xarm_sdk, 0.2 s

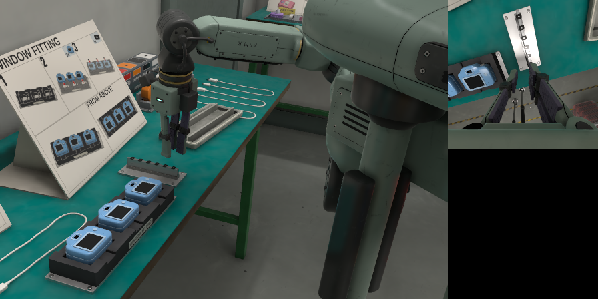R 638 115 94, 10 -3 -100, 40 -92 6, 21. Base. Camera -213 547 556, 75 -50 -44, -52 -85 7
arm.set_servo_cartesian([638.1, 114.5, 94.2, 176.4, -4.4, 23.8])
arm.set_gripper_position(149)
base.move(0.0, 0.0, 0.0)

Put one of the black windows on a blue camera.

arm.set_servo_cartesian([644.7, 103.3, 92.2, 177.9, -2.1, 32.2])
